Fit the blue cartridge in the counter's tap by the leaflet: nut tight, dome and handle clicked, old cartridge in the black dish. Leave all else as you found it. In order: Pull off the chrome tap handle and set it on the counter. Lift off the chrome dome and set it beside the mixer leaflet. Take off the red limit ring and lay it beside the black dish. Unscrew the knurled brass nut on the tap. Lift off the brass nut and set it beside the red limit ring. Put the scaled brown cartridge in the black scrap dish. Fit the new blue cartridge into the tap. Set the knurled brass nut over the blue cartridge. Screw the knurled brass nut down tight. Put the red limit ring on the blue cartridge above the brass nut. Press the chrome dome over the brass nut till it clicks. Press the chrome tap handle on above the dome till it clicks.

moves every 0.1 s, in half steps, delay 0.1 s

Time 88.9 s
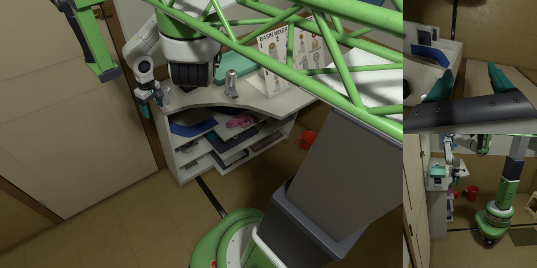C550 R443668426500600500440500420072e497567472

B498495499
B496489499
B494482499
B492477498
B491472497
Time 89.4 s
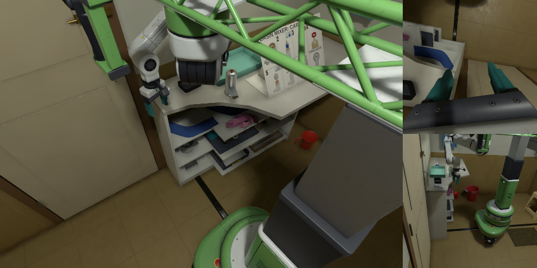C550 R450668429500600500440500420072e502566474

B489468497
R502500499 B488462498
B487457498
B484454497
B483453496
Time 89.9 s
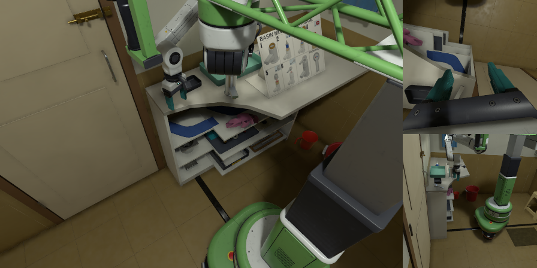C550 R471668438500600500439500421072e523565481

B483453494
B483452494
B485451495
B483451495
B483452495
